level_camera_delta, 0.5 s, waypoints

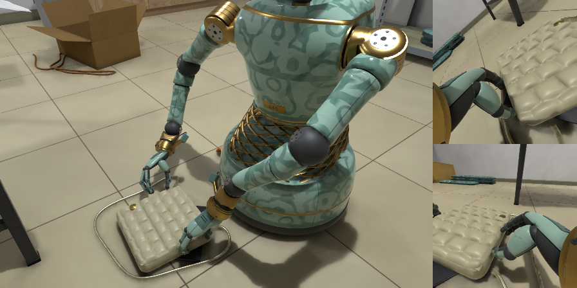R -173 671 727, 27 71 -65, -88 -10 -47, 38, tips 13 15 103, 18 65 107, 3 68 105. L -52 679 537, -8 98 18, 78 -5 62, 53, tips 5 -9 104, 14 -76 105, 4 -73 105. Camera 728, 0 57 82, 100 0 0

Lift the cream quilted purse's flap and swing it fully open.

R494503506502499496503t496497502i500499498m500500500 L507502495502505501499t507502501i504505500m500501500
